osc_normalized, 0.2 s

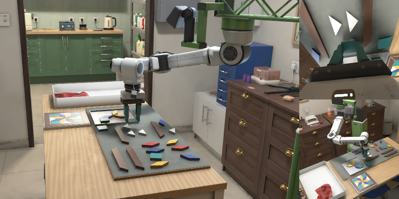R 565 405 64, 0 1 -100, 50 87 0, 40. Base. Camera -450 1380 565, 66 -70 -28, -72 -69 2

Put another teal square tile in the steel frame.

[0.233, -0.125, 0.004, 0.000, 0.000, 0.000, 0.24, 0.000, 0.000, 0.000]
